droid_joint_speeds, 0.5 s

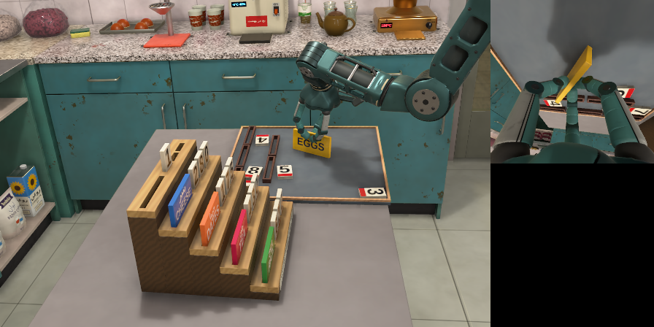R joints 11 17 90 -42 -97 -87, 497 -162 63, 23 -8 -97, 32 95 0, 8, tips 0 -15 153, 9 5 151, -9 5 151. Torso joints 783. Base. Camera 179 1066 644, 34 -82 -46, -93 -35 -6

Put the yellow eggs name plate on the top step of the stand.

[-0.16, 0.09, 0.31, 0.03, -0.20, -0.42, 1.00, 0.000, 0.000, 0.000, 0.000, 0.000, 0.000, 0.000, 0.000, 0.000, 0.000, 0.000, 0.000, 0.000]
